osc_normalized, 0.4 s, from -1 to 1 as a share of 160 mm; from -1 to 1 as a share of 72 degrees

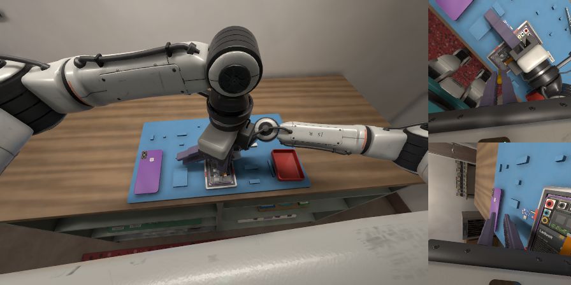R 407 50 56, 4 90 -43, -2 -43 -90, 20. L 329 -59 136, 1 0 -100, 82 -58 1, 10. Base. Head -8 54. Camera 142 -10 497, 58 -8 -81, -13 -99 0

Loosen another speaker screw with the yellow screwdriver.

[0.000, 0.000, 0.000, 0.000, 0.000, 0.000, 0.69, 0.011, -0.008, 0.003, 0.001, 0.000, -0.601, 1.00, 0.000, 0.000, 0.000, 0.000, 0.000]
